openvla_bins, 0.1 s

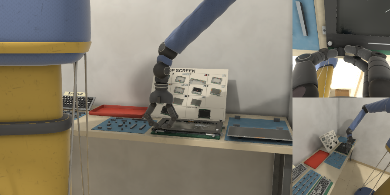R 68 138 1588, 0 98 18, 96 5 -27, 16, tips 0 -21 159, 15 18 160, -15 18 160. Base. Camera 442, 0 -98 -18

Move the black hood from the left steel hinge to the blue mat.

126 125 128 128 134 129 2 128 128 128 128 127 128 128 128 128 128 128 128
